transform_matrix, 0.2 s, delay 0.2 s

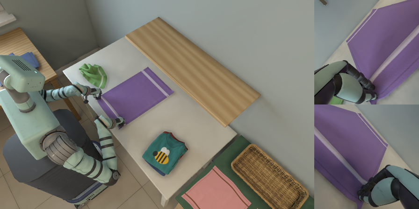R 377 -137 14, 0 0 -100, 100 -2 0, 0, tips 11 37 104, 19 39 104, 4 38 104. L 384 129 15, 0 -1 -100, -100 1 0, 0, tips 12 -29 106, 18 -43 106, 3 -41 104. Base. Camera 171 -743 1276, 33 39 -86, 77 -64 0
right matrix: 0.016 1.000 -0.002 0.377 1.000 -0.016 -0.004 -0.137 -0.004 -0.002 -1.000 0.014; gripper: 0.000; thumb: 0.011 0.037 0.104; index: 0.019 0.039 0.104; middle: 0.004 0.038 0.104
left matrix: -0.015 -1.000 0.001 0.384 -1.000 0.015 -0.006 0.129 0.006 -0.001 -1.000 0.015; gripper: 0.000; thumb: 0.012 -0.029 0.106; index: 0.018 -0.043 0.106; middle: 0.003 -0.041 0.104
base: 0.000 0.000 0.000

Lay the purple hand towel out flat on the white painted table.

right matrix: 0.016 1.000 -0.002 0.379 1.000 -0.016 -0.005 -0.137 -0.005 -0.002 -1.000 0.014; gripper: 0.032; thumb: 0.013 0.014 0.105; index: 0.019 0.064 0.106; middle: 0.003 0.063 0.106
left matrix: -0.015 -1.000 0.000 0.386 -1.000 0.015 -0.003 0.130 0.003 0.000 -1.000 0.014; gripper: 0.034; thumb: 0.012 -0.013 0.105; index: 0.017 -0.065 0.106; middle: 0.004 -0.066 0.106
